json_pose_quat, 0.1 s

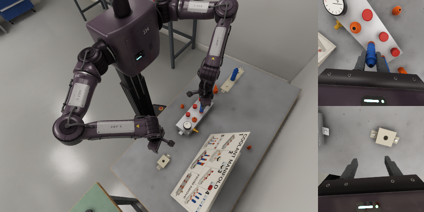R 405 -248 972, 0 0 -100, 34 -94 0, 68. L 446 104 986, 0 0 -100, -72 70 0, 24. Base. Camera 670 -380 1848, -42 31 -85, 73 67 -12
{"right": {"position": [0.405, -0.248, 0.972], "rotation": [0.000, -0.985, -0.174, -0.002], "gripper": 0.068}, "left": {"position": [0.446, 0.104, 0.986], "rotation": [0.002, -0.390, 0.921, 0.001], "gripper": 0.024}, "base": [0.000, 0.000, 0.000]}

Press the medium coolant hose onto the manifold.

{"right": {"position": [0.405, -0.249, 0.972]}, "left": {"position": [0.446, 0.104, 0.977], "rotation": [0.003, -0.390, 0.921, 0.000], "gripper": 0.012}}
